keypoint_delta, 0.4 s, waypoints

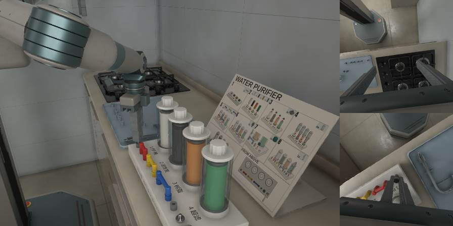R -115 445 807, 0 100 0, 31 0 95, 15. L -472 80 1529, 0 100 0, -38 0 93, 128. Base. Camera 532, 0 40 91, 100 1 0

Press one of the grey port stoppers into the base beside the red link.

R500500504505500514496500486 L500500500500500500500500500 B500500500
